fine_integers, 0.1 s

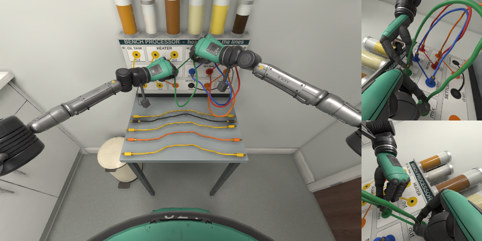R 643 -53 253, 69 29 -66, 20 80 57, 0, tips 16 37 125, 17 55 125, 6 44 69, -10 41 61, -21 40 55. L 646 31 172, 67 -37 -64, -9 82 -57, 0, tips 16 -38 125, 17 -54 126, 7 -43 64, -10 -40 57, -22 -41 52. Base. Head 0 50. Camera 92 0 579, 60 0 -80, 0 -100 0
64304,-5298,25335,5364,23161,6291,0,1642,3727,12483,1718,5505,12532,624,4404,6864,-978,4053,6122,-2131,3974,5542,64570,3083,17223,-3917,23358,-6902,0,1616,-3786,12500,1650,-5437,12643,665,-4340,6401,-1020,-4048,5749,-2160,-4125,5213,0,0,0,16,8725

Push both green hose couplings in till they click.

65034,-5855,25369,5453,23061,6229,25,1642,5527,11784,1918,3905,11832,623,4401,6753,-982,4134,6040,-2097,3953,5539,65138,3677,17474,-4068,23234,-6782,22,1959,-7408,10720,2421,-1781,10621,664,-4440,6278,-1046,-4055,5725,-2137,-4170,5057,29,0,2,16,8720
